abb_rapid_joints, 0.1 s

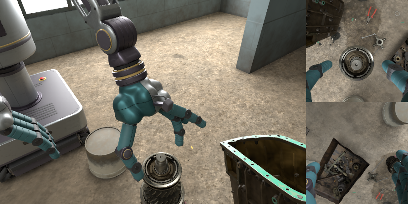R joints -9 78 -9 77 -23 29 -62, 736 -54 521, 0 0 -100, 0 100 0, 202, tips 0 -119 232, 37 116 235, 0 116 235, -37 116 235. L joints 2 86 -29 53 21 18 77, 962 315 511, 39 5 -92, 14 -99 0, 139, tips 0 85 232, 37 -164 207, 0 -82 235, -37 -164 207. Torso joints 19. Camera 1280 95 1004, -66 43 -61, 57 82 -4
T_ROB_R: MoveAbsJ [-8.8,78.0,-9.0,77.4,-23.5,29.1,-62.3], vmax, fine, tool0;
T_ROB_R: g_MoveTo 201.7;
T_ROB_R: Set_thumb [0.0,-119.0,232.1];
T_ROB_R: Set_index [36.8,116.4,234.7];
T_ROB_R: Set_middle [0.0,116.4,234.7];
T_ROB_R: Set_ring [-36.8,116.4,234.7];
T_ROB_L: MoveAbsJ [1.9,86.3,-29.0,52.6,21.1,18.0,77.4], vmax, fine, tool0;
T_ROB_L: g_MoveTo 138.8;
T_ROB_L: Set_thumb [0.0,84.9,232.4];
T_ROB_L: Set_index [36.8,-163.6,206.7];
T_ROB_L: Set_middle [0.0,-82.2,234.7];
T_ROB_L: Set_ring [-36.8,-163.6,206.7];
Set_torso [19.5];

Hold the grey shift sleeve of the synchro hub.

T_ROB_L: MoveAbsJ [2.4,87.4,-29.1,51.3,21.1,18.2,77.5], vmax, fine, tool0;
T_ROB_L: g_MoveTo 139.3;
T_ROB_L: Set_thumb [0.0,85.1,232.3];
T_ROB_L: Set_index [36.9,-164.0,206.3];
T_ROB_L: Set_middle [0.0,-82.0,234.5];
T_ROB_L: Set_ring [-36.9,-164.0,206.3];
